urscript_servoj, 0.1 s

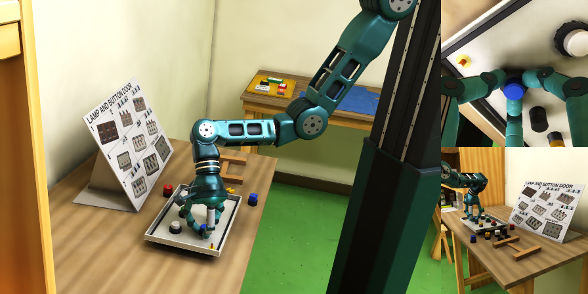R joints 11 20 68 40 -91 87, 489 -5 44, -1 0 -100, -13 -99 0, 19, tips 0 -19 152, 16 9 151, -15 9 151. Torso joints 844. Base. Camera 861 838 696, -38 -82 -42, -92 38 9
servoj([0.1836, 0.3462, 1.1917, 0.6921, -1.5891, 1.5152])
rq_move(222)
set_thumb([0.000, -0.019, 0.152])
set_index([0.016, 0.009, 0.151])
set_middle([-0.015, 0.009, 0.151])
set_torso([0.844])
set_base([0.000, 0.000, 0.0000])

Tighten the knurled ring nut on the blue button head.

servoj([0.1723, 0.2242, 1.3714, 0.6456, -1.2993, 1.9526])
rq_move(248)
set_thumb([0.000, -0.006, 0.146])
set_index([0.002, 0.001, 0.143])
set_middle([-0.002, 0.001, 0.143])
set_base([0.000, 0.000, -0.0003])
